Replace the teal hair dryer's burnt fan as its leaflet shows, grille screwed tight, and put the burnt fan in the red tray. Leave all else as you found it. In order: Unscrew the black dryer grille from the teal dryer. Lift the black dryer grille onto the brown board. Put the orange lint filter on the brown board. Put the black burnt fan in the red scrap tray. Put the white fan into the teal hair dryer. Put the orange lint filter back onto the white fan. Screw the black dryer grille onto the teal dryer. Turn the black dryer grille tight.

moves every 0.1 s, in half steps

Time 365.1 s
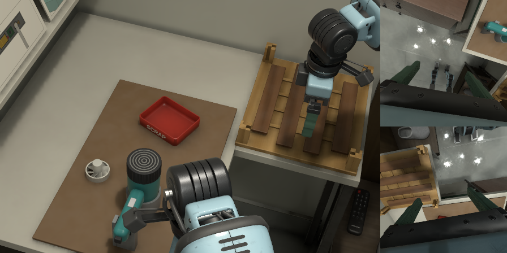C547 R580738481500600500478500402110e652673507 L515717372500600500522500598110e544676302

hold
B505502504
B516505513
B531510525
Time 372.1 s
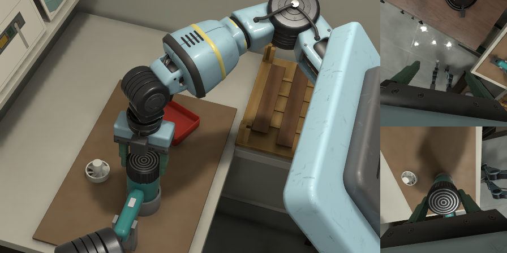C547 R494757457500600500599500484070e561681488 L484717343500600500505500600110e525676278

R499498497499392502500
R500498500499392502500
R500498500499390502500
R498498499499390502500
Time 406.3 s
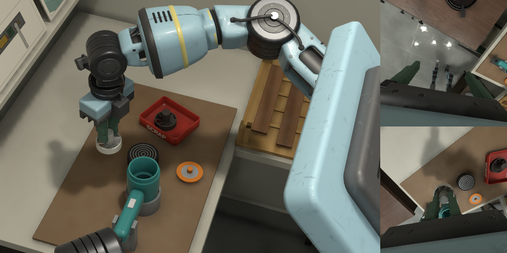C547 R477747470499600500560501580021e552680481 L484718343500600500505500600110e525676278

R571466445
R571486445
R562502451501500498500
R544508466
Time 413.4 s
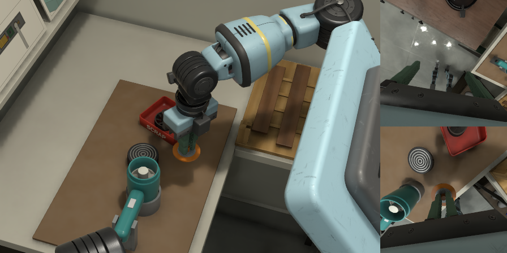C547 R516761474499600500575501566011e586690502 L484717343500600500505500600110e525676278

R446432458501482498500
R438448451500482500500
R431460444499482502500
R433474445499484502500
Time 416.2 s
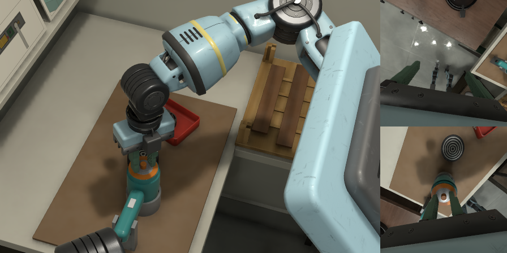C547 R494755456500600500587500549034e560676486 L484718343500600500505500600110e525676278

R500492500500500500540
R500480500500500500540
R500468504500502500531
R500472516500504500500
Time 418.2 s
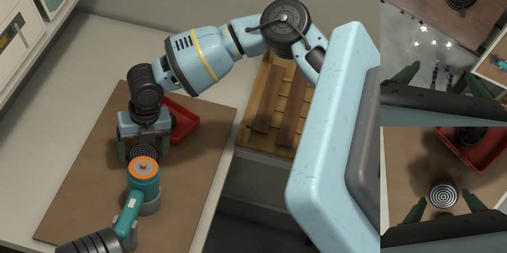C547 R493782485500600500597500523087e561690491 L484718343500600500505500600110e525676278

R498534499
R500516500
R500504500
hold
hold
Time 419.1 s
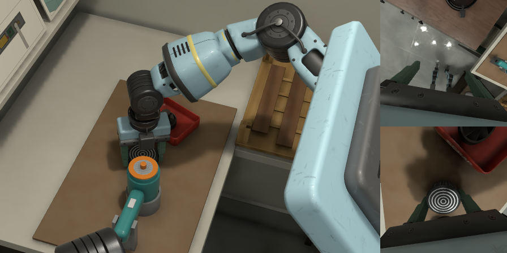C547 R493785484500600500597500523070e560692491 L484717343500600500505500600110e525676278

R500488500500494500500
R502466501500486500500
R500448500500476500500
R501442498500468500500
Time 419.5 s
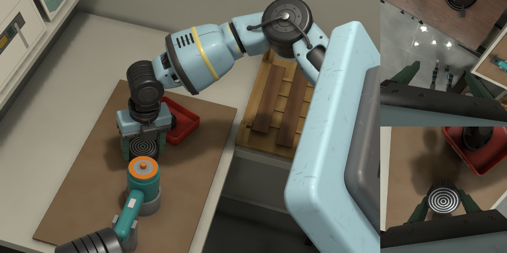C547 R493777485500600500593500536070e562689492 L484717343500600500505500600110e525676278

R500442496500464500500
R500442496500464500500
R501442494500464500500
R501442491502464501500
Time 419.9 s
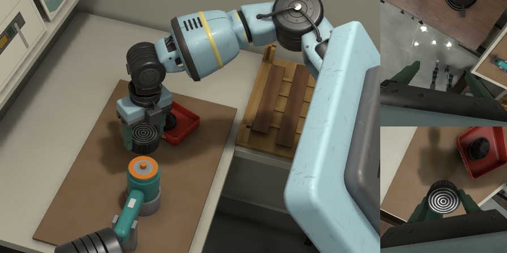C547 R494764483500600500580500560070e566685493 L484718343500600500505500600110e525676278

R500442488502464501500
R501444487500464500500
R501446482500462500500
R500446477500462500500
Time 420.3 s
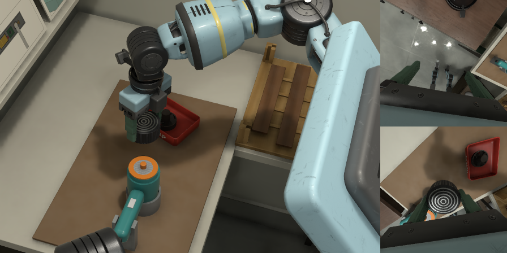C547 R494752480499600500560500580070e568681493 L484717343500600500505500600110e525676278

R500450472501464498500
R502454466501464498500
R502460459500464500500
R501468452500464500500
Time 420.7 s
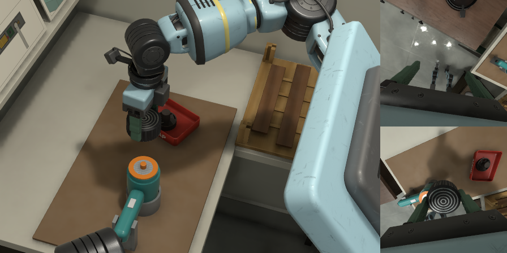C547 R494742472500600500536500593070e568677491 L484717343500600500505500600110e525676278

R502480447500464500500
R501490444500462500500
R501502444500464500500
R501510449498468499500
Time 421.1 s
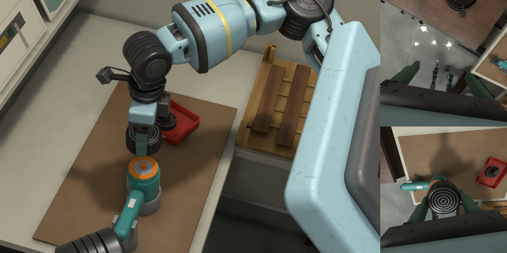C547 R494741460500600500509500600070e565675489 L484717343500600500505500600110e525676278

R501512463498476499500
R501506482500488500500
hold
hold
R499500502
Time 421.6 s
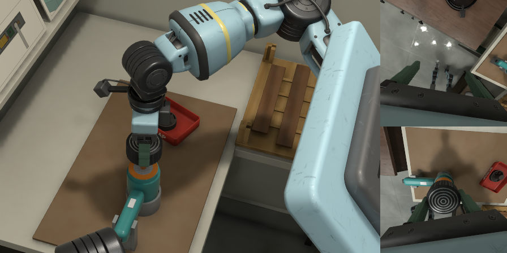C547 R495742456500600500501500600070e564675488 L484717343500600500505500600110e525676278

hold
hold
R499500502
hold
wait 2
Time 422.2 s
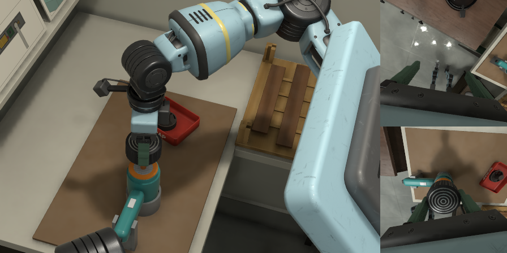C547 R494742457500600500501500600070e564675488 L484717343500600500505500600110e525676278

R503520499500500507500
R507540500500500512500
R504546500499500513500
R500542500499502513500
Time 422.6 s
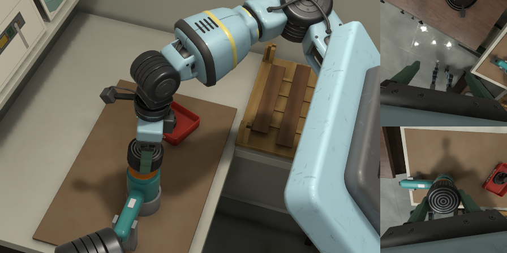C547 R495749457493600500501500600070e566678490 L484717343500600500505500600110e525676278

R498530499499516509500
R498520499498528503500
R497510501496534500500
R496506500497536498500
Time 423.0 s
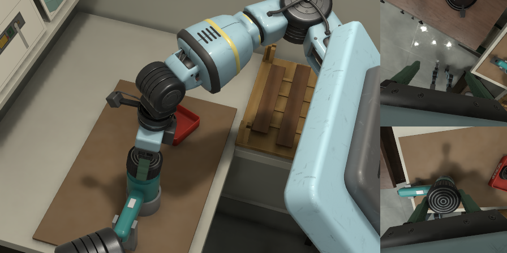C547 R495754456489599500519502598070e566679491 L484717343500600500505500600110e525676278

R493504500497536493500
R493506500497536489500
R496506500498536487500
R498502499498534487500
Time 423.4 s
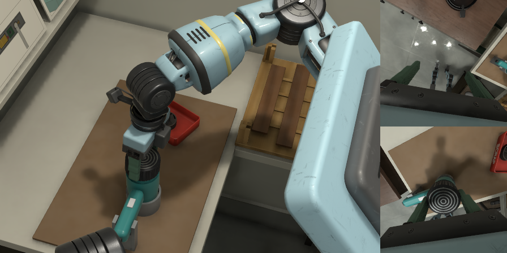C547 R494755456497600500545501589070e562678488 L484718343500600500505500600110e525676278

R500500500500520493500
R500500500
hold
hold
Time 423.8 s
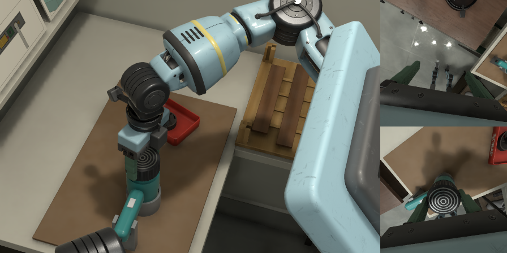C547 R494755456500600500553500585070e561677487 L484717343500600500505500600110e525676278

R500504500
R500506500500502500500
R500506500500516500500
R500502500499534502500
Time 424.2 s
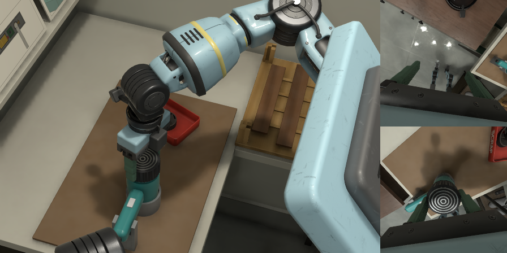C547 R494756456500600500560500580070e561677487 L484717343500600500505500600110e525676278

R498500499499566502500e500500500
R498500499498594499500
R497500501498606499500
R497500501497606501500
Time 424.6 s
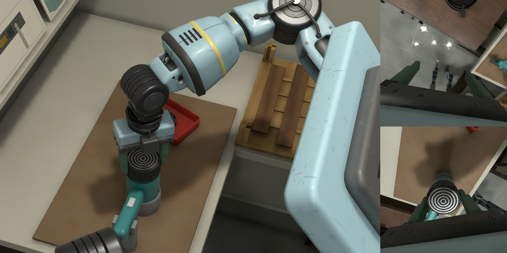C547 R494756457501600501597499524070e560676486 L484717343500600500505500600110e525676278

R498500499497608501500
R497500501497610501500
R497500501499608502500
R497500501499608502500
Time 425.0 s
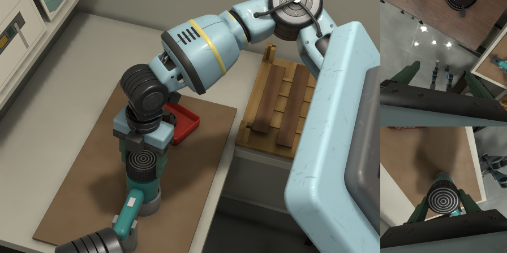C547 R494756457500600500584500446070e560672484 L484717343500600500505500600110e525676278

R497500501499608502500
R499500502500608500500
R499500502500608500500
R499500502497608501500
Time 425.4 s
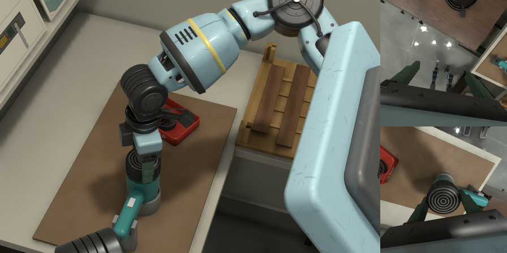C547 R494756457500600501519500402070e559668480 L484717343500600500505500600110e525676278

R499500502497608501500e496474479
R499500502497608501500
R500500500500606500500e497486486
R500500500500604500500
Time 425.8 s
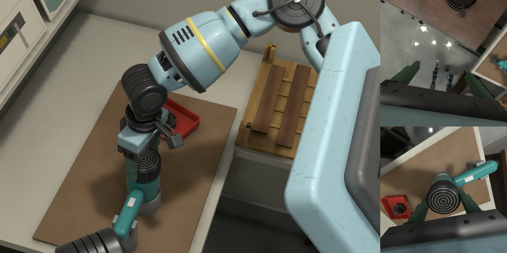C547 R494756457500600501442501418070e558664476 L484718343500600500505500600110e525676278

R500500500497602501500e502494497
R500500500497604501500e503498502
R500500500499604502500e504502505
R500500500499602502500e504502505
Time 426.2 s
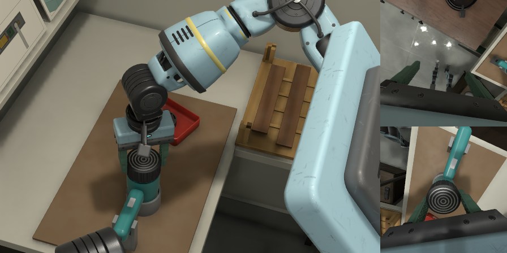C547 R494756457501600501402501482070e558663475 L484718343500600500505500600110e525676278

R500500500499572502500
R498500499499530502500
hold
hold
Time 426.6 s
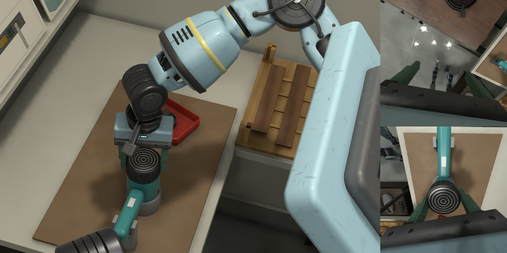C547 R494756457501600500400501505070e558662475 L484717343500600500505500600110e525676278

R498500499499500502510
R498500499499500502509
R500500500
hold
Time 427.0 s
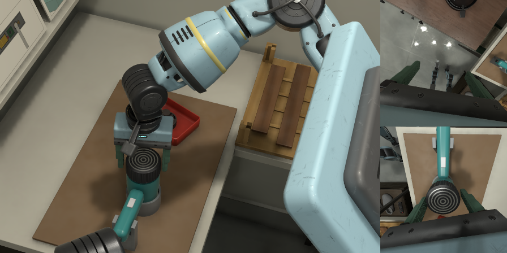C547 R494756457500600500400500505079e558662475 L484717343500600500505500600110e525676278

R502500501499486502500e506516518
R501500498500446500500e513546545
R500502500500410500500
R499502502500396500500
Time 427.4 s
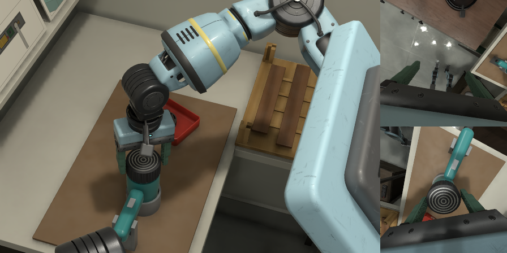C547 R494756457500600500409500459079e560669482 L484717343500600500505500600110e525676278

R498500499502394501500
R499498497502394501500
R500500500500394500500
R502502501500392500500
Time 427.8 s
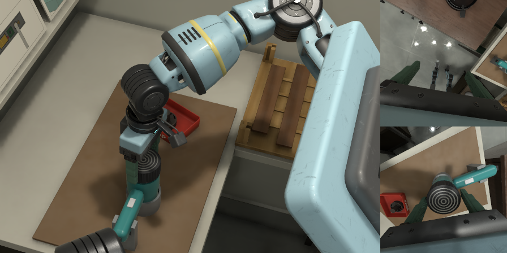C547 R494756457500600500466500406079e560673484 L484718343500600500505500600110e525676278

R500500500500392500500
R501500498500392500500
R498500499499394502500
R500500500501394503500
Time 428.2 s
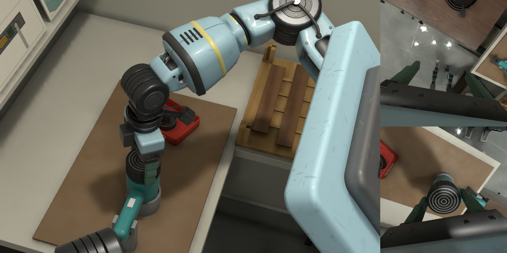C547 R494756457500600499544500410079e561677487 L484717343500600500505500600110e525676278

R500500500502394501500
R500500500502392501500
R500500500500394500500
R500500500500394500500
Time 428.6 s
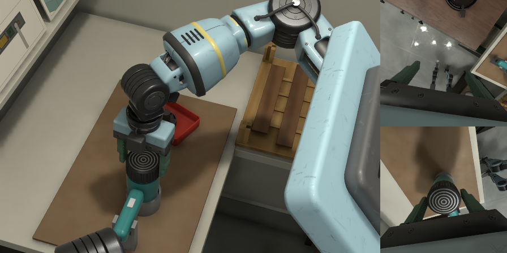C547 R494756457500600500595500470079e561680488 L484717343500600500505500600110e525676278

R500500500502392501500
R500500500502392501500
R500502500500394500500
R500500500500394500500
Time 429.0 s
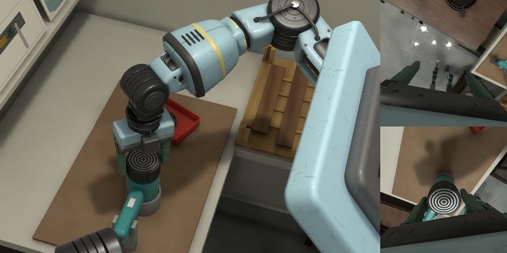C547 R494756457500600500588500548079e561682489 L484717343500600500505500600110e525676278

R500500500501406503500
R500500500499446502500
R500500500500484500500
hold
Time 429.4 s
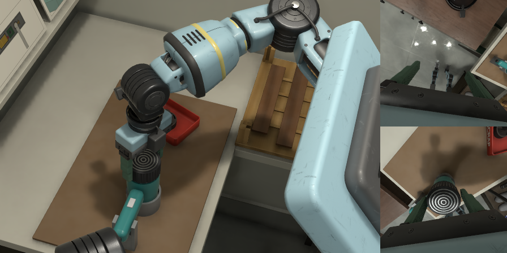C547 R494756457500600500567500574079e561683489 L484717343500600500505500600110e525676278

R500500500500500500500
hold
R500500500
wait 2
R501500498
hold
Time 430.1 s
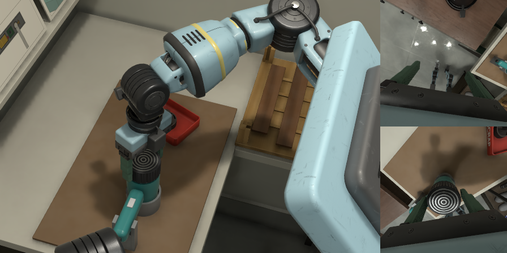C547 R494756457500600500567500574079e561683489 L484717343500600500505500600110e525676278

hold
R500500500500500500477
hold
hold
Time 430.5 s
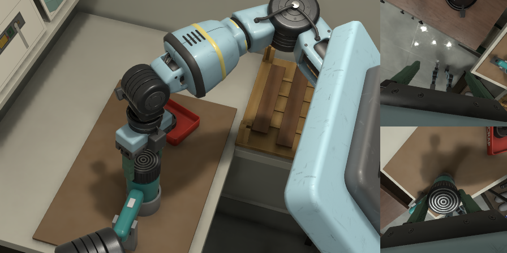C547 R494756457500600500567500574071e561683489 L484717343500600500505500600110e525676278

hold
R500500500500502500500
R500500500500530500500
R500500500500570500500
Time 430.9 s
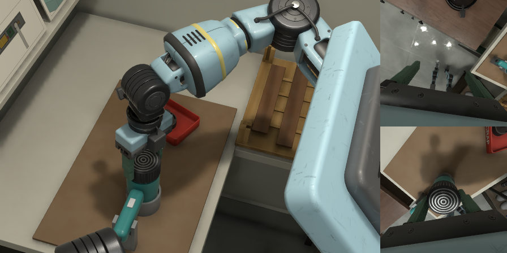C547 R494756457500600500573500568070e561682489 L484717343500600500505500600110e525676278

R498500499500596500500
R498500499498602499500
R500500500498602499500
R500500500498600499500e499494497
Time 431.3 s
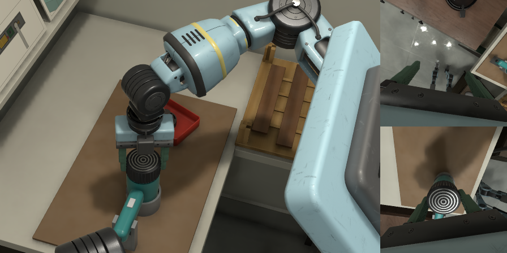C547 R494756457499600500600501501070e561680488 L484717343500600500505500600110e525676278

R500500500498602499500
R500500500498602499500
R500500500498602499500
R500500500498602499500
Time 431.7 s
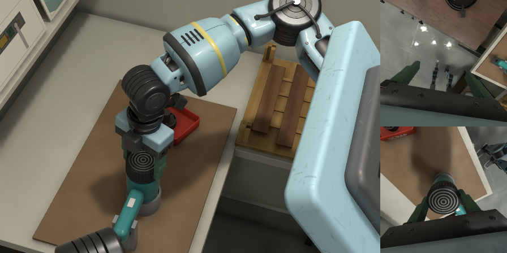C547 R494756457499600501573501432070e561677487 L484717343500600500505500600110e525676278

R501500498498602499500
R501500498497602498500
R501500498497602498500
R500500500498602499500
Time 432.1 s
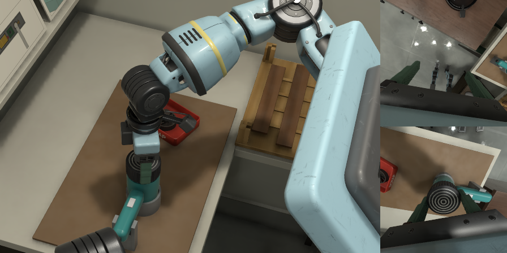C547 R494756457500600501505501400070e560674485 L484717343500600500505500600110e525676278

R500500500497600501500e500492496
R498500499497600501500
R498500499497602501500
R498500499497602501500
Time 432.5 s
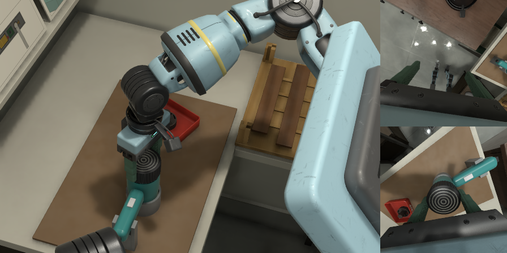C547 R494756457501600501435501424070e559671482 L484717343500600500505500600110e525676278

R498500499497602501500
R498500499499602502500e502500501
R498500499499602502500
R498500499498600503500e504502505
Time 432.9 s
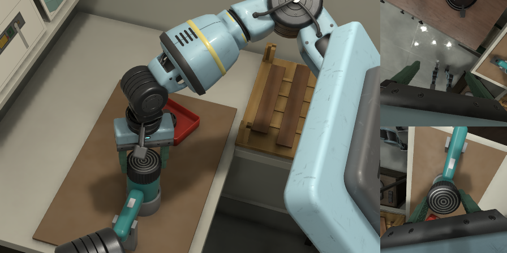C547 R494756457501600501401501490070e559669481 L484718343500600500505500600110e525676278

R498500499498572503500
R497500501498530503500e505506508
hold
hold
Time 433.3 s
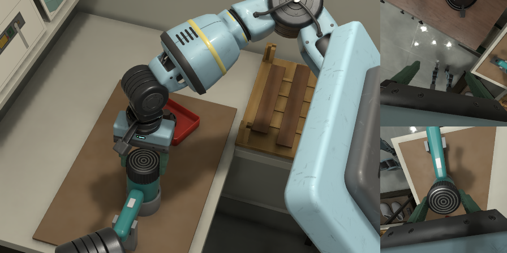C547 R494757457501600500403501522070e559670482 L484717343500600500505500600110e525676278

R497500501501500503510
R497500501501500503509
R500500500500498500500
R502500501500466500500
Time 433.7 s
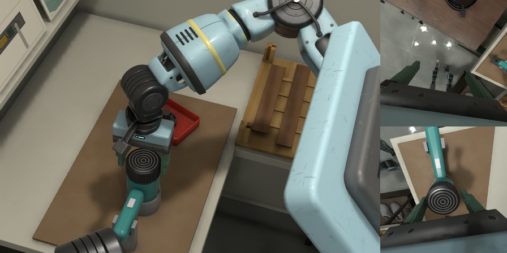C547 R494756457500600500402500522079e559670482 L484717343500600500505500600110e525676278

R500502500501424503500
R500502500501400503500
R500500500500394500500
R500500500500394500500
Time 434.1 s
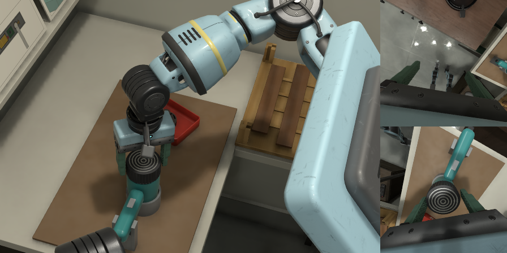C547 R494757457500600500410500457079e560673484 L484717343500600500505500600110e525676278

R501500498502392501500
R501500498502392501500
R500500500500394500500
R499500502500394500500
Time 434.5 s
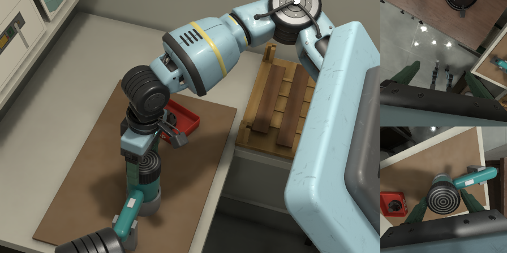C547 R494756456500600500469500405079e560677486 L484717343500600500505500600110e525676278

R500500500502392501500
R500500500502392501500
R500500500500394500500
R500500500500394500500
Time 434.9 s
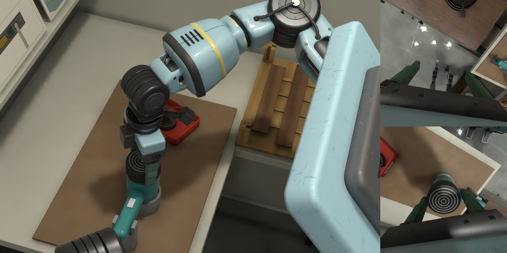C547 R494757457500600500547500412079e561679488 L484717343500600500505500600110e525676278

R500500500502394501500
R500500500502394501500
R500500500500394500500
R500500500500394500500e503514507
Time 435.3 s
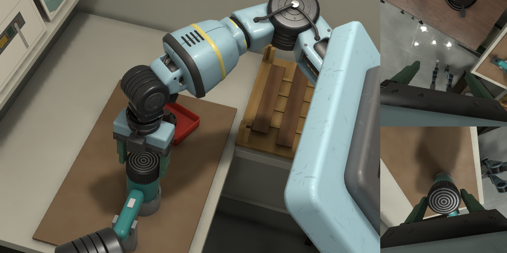C547 R494757457500600500596500472079e561681488 L484717343500600500505500600110e525676278

R500500500499392502500
R500502500501392503500
R500500500502394501500
R501500498500426500500
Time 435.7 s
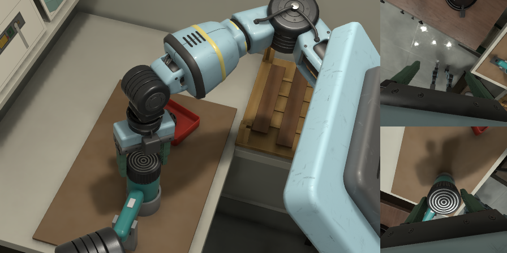C547 R494757457500600500587500550079e561684490 L484717343500600500505500600110e525676278

R500500500500468500500
R500500500
hold
R500500500500502500477
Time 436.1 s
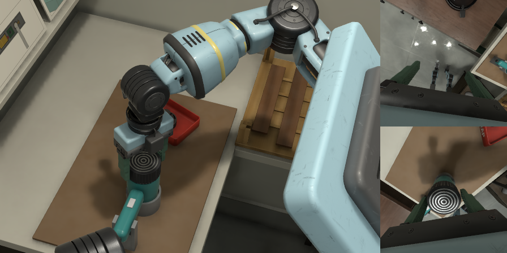C547 R494757457500600500579500562079e561684490 L484717343500600500505500600110e525676278

hold
R500500500
hold
hold
R500500500500532500500
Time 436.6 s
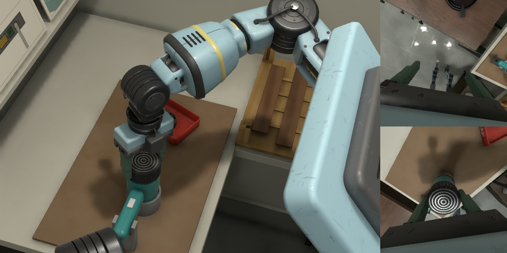C547 R494757457500600500579500561070e561684490 L484717343500600500505500600110e525676278

R500500500500574500500e500500500
R500500500498598499500
R500500500498604499500
R498500499498606499500
